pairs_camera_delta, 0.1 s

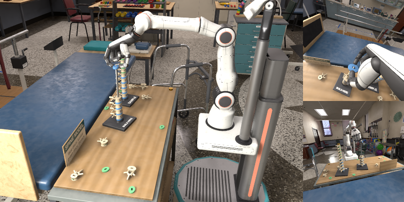R -190 -176 1466, -10 98 17, -91 -16 37, 16, tips 25 40 154, 25 90 156, 9 64 89, -14 61 79, -31 59 72. Base. Camera 903, 0 -88 -48

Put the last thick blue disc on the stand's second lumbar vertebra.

position x=+0 y=+14 z=+8 grip=-15 thumb thumb_x=+0 thumb_y=+5 thumb_z=-2 index index_x=+1 index_y=-5 index_z=-2 middle middle_x=+0 middle_y=+0 middle_z=+0 ring ring_x=+0 ring_y=+0 ring_z=+0 little little_x=+1 little_y=+0 little_z=+0 | base forward=+0 left=+0 turn_left=+0.0
